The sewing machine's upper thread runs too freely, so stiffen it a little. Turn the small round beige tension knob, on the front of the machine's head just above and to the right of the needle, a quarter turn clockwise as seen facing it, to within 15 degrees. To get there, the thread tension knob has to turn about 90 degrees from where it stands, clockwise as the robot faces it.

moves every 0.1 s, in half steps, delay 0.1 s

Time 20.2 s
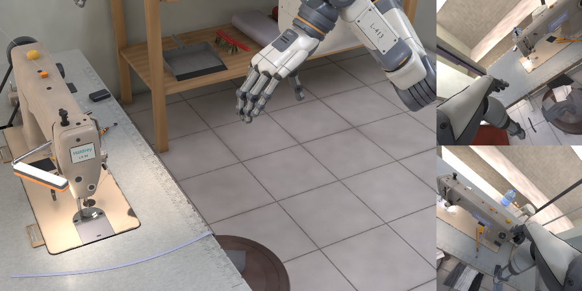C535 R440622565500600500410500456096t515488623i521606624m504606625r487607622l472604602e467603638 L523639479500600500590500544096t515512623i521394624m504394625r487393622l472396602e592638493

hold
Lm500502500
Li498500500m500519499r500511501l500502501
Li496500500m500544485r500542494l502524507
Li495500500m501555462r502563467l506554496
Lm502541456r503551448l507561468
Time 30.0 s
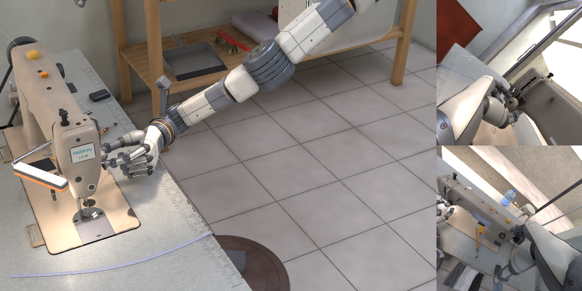C535 R440622565500600500410500456096t515488623i521606624m504606625r487607622l472604602e467603638 L444676491410500455456512589020t516478624i515429625m507457570r490460562l478460556e525642521

Lr500500502
Li500500501m500500502r500500502
Ll500500502
L500500500507500504500r500500501
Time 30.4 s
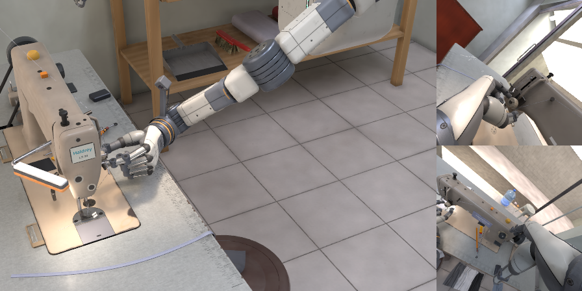C535 R440622565500600500410500456096t515488623i521606624m504606625r487607622l472604602e467603638 L444676491410500455456512589019t515477624i515429626m507457574r490460565l478460558e525642521

L500500500519500511500
L500498500534500517500l501501501
L498498499545500523500i500500499
L497498501548500524500
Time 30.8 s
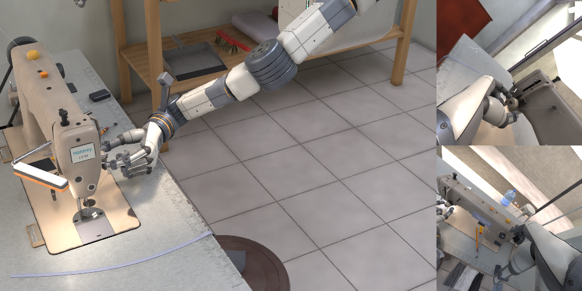C535 R440622565500600500410500456096t515488623i521606624m504606625r487607622l472604602e467603638 L444676491410500455456486589019t515477624i515430626m507457574r490460566l479461559e527640516

L499500502550500525500
L500500500550500525500e517484469
L500500500548500524500
L498498499547500526500
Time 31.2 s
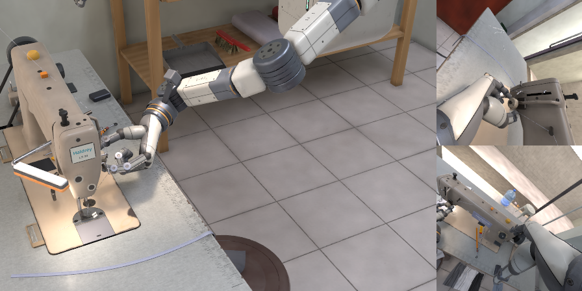C535 R440622565500600500410500456096t515488623i521606624m504606625r487607622l472604602e467603638 L444676491411500455462446575019t515477624i515429625m507457575r490460566l479461559e530637510

L499500497549500527500
L501500498543500522500
L500500500534500517500t500499500
L500500500519502511500t500495500i500503500
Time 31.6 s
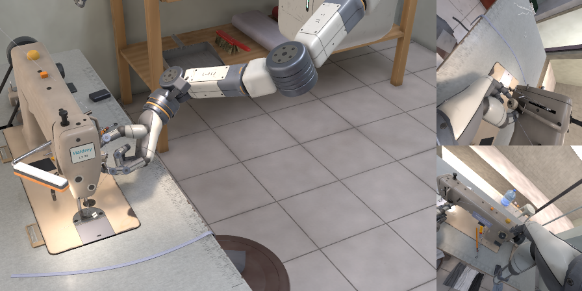C535 R440622565500600500410500456096t515488623i521606624m504606625r487607622l472604602e467603638 L444675491411500455474419553019t515477624i515429625m507457575r490460566l479461559e536637504

L500500500507502504500
L500500500t500496500i500504500
Lt500496500i500504500
Lt500496500
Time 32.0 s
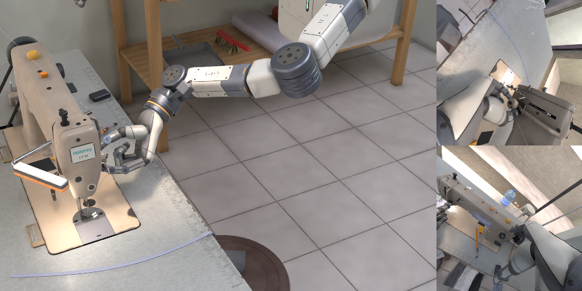C535 R440622565500600500410500456096t515488623i521606624m504606625r487607622l472604602e467603638 L444675491410500456476417550012t515472624i515434625m507457575r490460566l479461559e537636504

Lt500501500i500504500
Lt500500499i500499500
Lt501485496i502513496m500500498r500500499l500500499
Lt503470489i504526489m500500497r500500497l500500497
Lt504463484i506534484m500500497l501500497
L500500500498498499500m500500497r500500497
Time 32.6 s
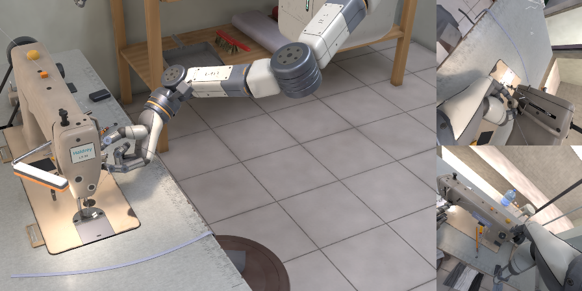C535 R440622565500600500410500456096t515488623i521606624m504606625r487607622l472604602e467603638 L444675491410500456476417551008t515470624i515436625m507457572r490460564l479461558e537636504

L502502501493498496500m500500497r500500497l501499498
L502502501490500494500m500500497l501499498
L500502500486500492500t504468486i505529486m500500497r500500497l500500498
L500502500484500491500t503472489i505526489m500500497r500500497l500500498
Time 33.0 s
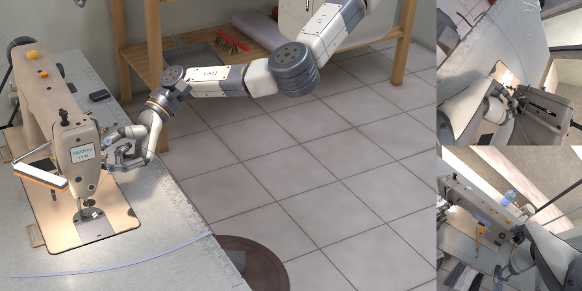C535 R440622565500600500410500456096t515488623i521606624m504606625r487607622l472604602e467603638 L443676492410500455473421555008t516469624i515437625m507456569r490460561l479460555e535637505

L500502500483500490500t501477492i503522492m500500497l500500498
L501502498481500489500t500473490i504525490m500500497r500499497l500499498
L501502498479500488500t498481494i503518494m500500497l500499498
L501500498476500489500t497480493
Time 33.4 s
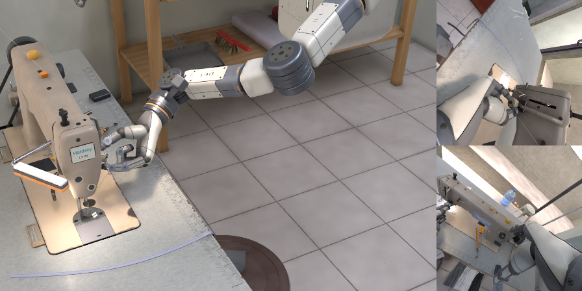C535 R440622565500600500410499456096t515488623i521606624m504606625r487607622l472604602e467603638 L443676492410500456468432566008t519469624i517437625m507456565r490459558l479460552e532637508

L501500498475500488500t497476491i502522491m500499498r499499499l500499499
L501500498474500485500t498473489i505526489
L503500499472500484500t498470487i506529487r499498499
L503500499469498485500t498467485i506532485
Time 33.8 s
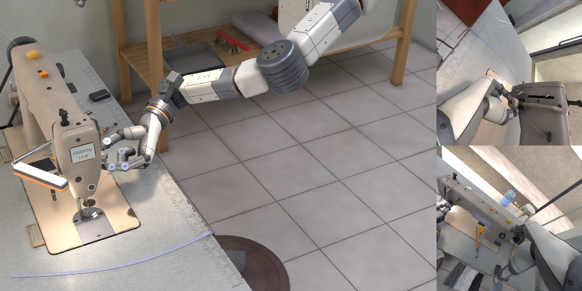C535 R440622565500600500410500456096t515488623i521606624m504606625r487607622l472604602e467603638 L443676492410500456461452579008t519469624i515437625m507455563r490458556l478459551e530638511

L503500499469498485500t498465484i507534483
L503500499469500485500t498466484
L503498499469500485500
L503498499472500484500
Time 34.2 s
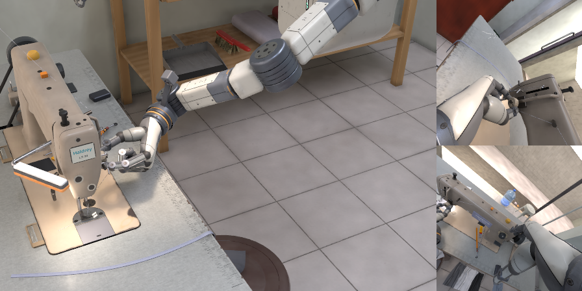C535 R440622565500600500410500456096t515488623i521606624m504606625r487607622l472604602e467603638 L443676491410500456457472586007t519469624i515437625m507455563r490457556l478459551e527640515

L503498499470500483500
L503498499473500487500
L502498501476500489500
L502498501482500492500t497466484
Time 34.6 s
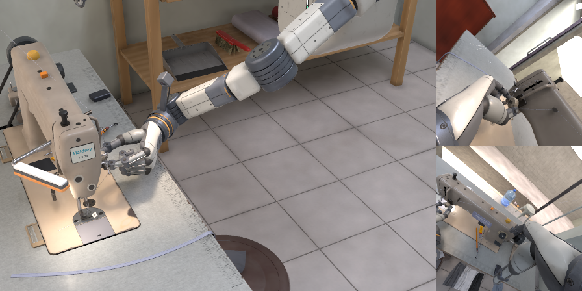C535 R440622565500600500410500456096t515488623i521606624m504606625r487607622l472604602e467603638 L444676491410500456456497590007t519469624i515437625m507455563r490457556l478459551e526641518

L502498501489500496500
L502498501495500497500
hold
hold
